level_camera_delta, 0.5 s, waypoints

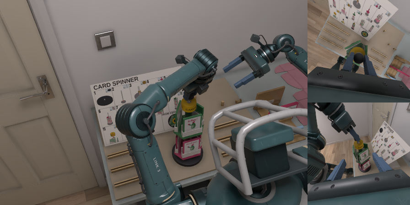R 239 775 846, -84 48 -25, -29 0 96, 80. L 84 808 798, -18 95 27, 83 -1 56, 29. Base. Camera 1202, -4 73 69, 100 6 0

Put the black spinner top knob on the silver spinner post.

L496512501500500500472
